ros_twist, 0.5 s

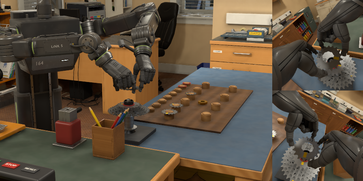R 648 53 178, -12 27 -95, 91 42 1, 37, tips 12 5 105, 12 71 105, 5 37 61, -8 34 54, -17 33 49. L 641 104 179, -5 -29 -96, -99 17 0, 37, tips 12 -4 105, 12 -71 106, 5 -36 61, -8 -34 54, -18 -33 49. Base. Camera 1876 -677 557, -82 51 -26, 53 85 -1

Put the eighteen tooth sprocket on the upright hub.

right_twist: {linear: {x: 0.000, y: 0.006, z: -0.001}, angular: {x: 0.00, y: 0.00, z: 0.00}}
right_gripper: {position: 0.035}
right_thumb: {thumb_x: 0.000, thumb_y: 0.000, thumb_z: 0.000}
right_index: {index_x: 0.000, index_y: 0.000, index_z: 0.000}
right_middle: {middle_x: 0.000, middle_y: 0.000, middle_z: 0.000}
right_ring: {ring_x: 0.000, ring_y: 0.000, ring_z: 0.000}
right_little: {little_x: 0.000, little_y: 0.000, little_z: 0.000}
left_twist: {linear: {x: 0.000, y: 0.006, z: -0.001}, angular: {x: 0.00, y: 0.00, z: 0.00}}
left_gripper: {position: 0.035}
left_thumb: {thumb_x: 0.000, thumb_y: 0.000, thumb_z: 0.000}
left_index: {index_x: 0.000, index_y: 0.000, index_z: 0.000}
left_middle: {middle_x: 0.000, middle_y: 0.000, middle_z: 0.000}
left_ring: {ring_x: 0.000, ring_y: 0.000, ring_z: 0.000}
left_little: {little_x: 0.000, little_y: 0.000, little_z: 0.000}
cmd_vel: {linear: {x: -0.001, y: -0.004}, angular: {z: -0.012}}
